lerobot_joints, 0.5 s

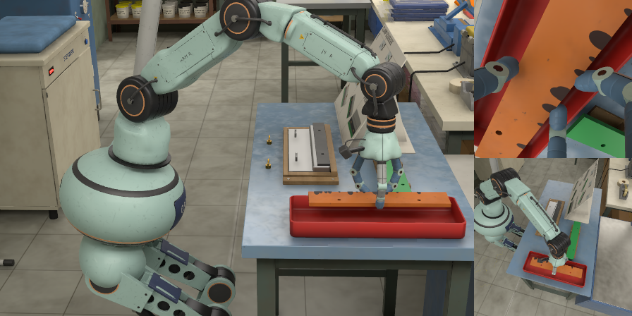R joints 31 36 67 4 66 -122, 514 -314 72, 0 -4 -100, 0 100 -4, 49, tips 0 -42 147, 20 18 144, -21 19 144. Torso joints 149. Base. Camera 305 -1723 758, -6 92 -39, 100 6 -2
{"j1.pos": 30.6, "j2.pos": 36.5, "j3.pos": 67.0, "j4.pos": 4.4, "j5.pos": 65.7, "j6.pos": -122.0, "grip.pos": 34, "thumb_x.pos": 0.0, "thumb_y.pos": -42.0, "thumb_z.pos": 146.9, "index_x.pos": 20.5, "index_y.pos": 18.2, "index_z.pos": 143.9, "middle_x.pos": -21.0, "middle_y.pos": 18.6, "middle_z.pos": 144.0, "t1.pos": 148.6, "forward.pos": 0.0, "left.pos": 0.0, "turn_left.pos": 0.0}

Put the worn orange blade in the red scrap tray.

{"j1.pos": 30.2, "j2.pos": 38.4, "j3.pos": 70.4, "j4.pos": 4.5, "j5.pos": 60.3, "j6.pos": -121.6, "grip.pos": 24, "thumb_x.pos": 0.0, "thumb_y.pos": -21.7, "thumb_z.pos": 141.9, "index_x.pos": 11.8, "index_y.pos": 6.6, "index_z.pos": 138.9, "middle_x.pos": -12.9, "middle_y.pos": 6.6, "middle_z.pos": 140.0, "t1.pos": 148.6, "forward.pos": 0.1, "left.pos": 0.1, "turn_left.pos": 0.0}
